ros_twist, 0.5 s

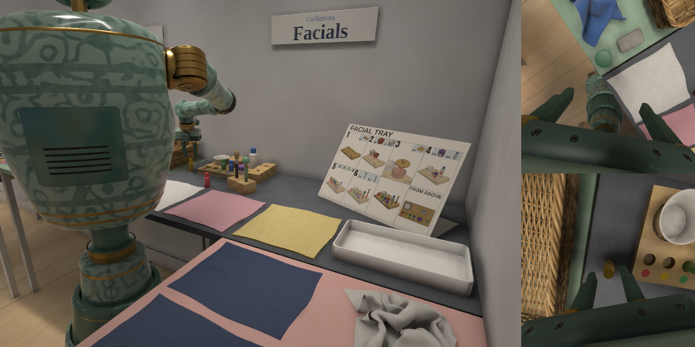R 586 -260 82, 11 -5 -99, -34 -94 1, 39. L 344 59 228, 0 0 -100, 0 -100 0, 110. Base. Camera -855 -193 448, 91 -26 -31, -27 -96 1

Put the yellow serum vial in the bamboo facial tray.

right_twist: {linear: {x: -0.001, y: 0.002, z: -0.023}, angular: {x: -0.01, y: -0.01, z: 0.34}}
right_gripper: {position: 0.039}
left_twist: {linear: {x: 0.000, y: 0.000, z: 0.000}, angular: {x: 0.00, y: 0.00, z: 0.00}}
left_gripper: {position: 0.110}
cmd_vel: {linear: {x: 0.000, y: 0.000}, angular: {z: 0.000}}
